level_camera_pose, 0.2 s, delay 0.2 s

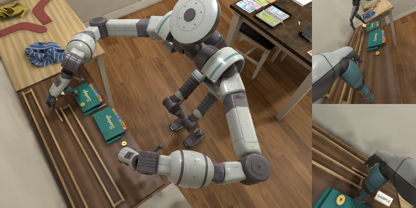R -497 1127 758, -1 100 -1, -83 -1 -56, 119, tips 21 -14 152, 30 130 153, 6 130 155. L -109 1130 403, 0 100 -1, 86 0 -51, 83, tips 21 14 152, 21 -124 154, 9 -54 93. Camera 1218, 1 83 55, 100 -1 0
R376782440499600499417499444119t500500500i500500500m500500500 L473783351500600499586500449083t500500500i500500500m500500500

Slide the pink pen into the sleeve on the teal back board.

R366781443499600499418499443119t500501500 Li500495498
